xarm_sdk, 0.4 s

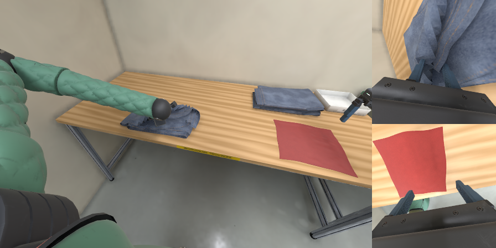R 748 -460 983, -1 0 -100, 10 -100 0, 105. L 636 387 851, 49 50 -71, -50 -50 -71, 45. Base. Head 20 42. Camera 139 28 1337, 69 26 -67, 34 -94 0
right.set_servo_cartesian([747.7, -460.1, 982.7, 179.8, 0.3, 5.7])
right.set_gripper_position(811)
left.set_servo_cartesian([636.0, 387.0, 850.9, -135.1, 0.2, -44.6])
left.set_gripper_position(347)
base.move(0.0, 0.0, 0.0)
head.move(20.1, 41.9)

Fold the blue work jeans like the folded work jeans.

right.set_servo_cartesian([747.6, -460.1, 982.8, 179.8, 0.3, 5.7])
left.set_servo_cartesian([635.7, 387.1, 851.9, -130.0, -0.1, -44.6])
left.set_gripper_position(324)
